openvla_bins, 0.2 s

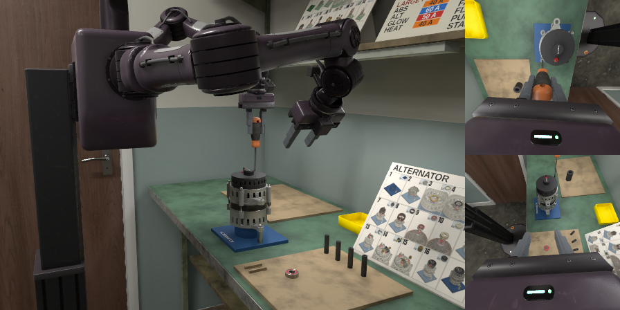R 158 -32 936, -29 59 76, 91 -7 40, 50. L 78 -83 1315, 0 99 17, -94 5 -33, 32. Base. Camera 494, 0 -99 -17

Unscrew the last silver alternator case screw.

128 128 128 128 128 128 115 128 132 129 128 128 128 54 128 128 128
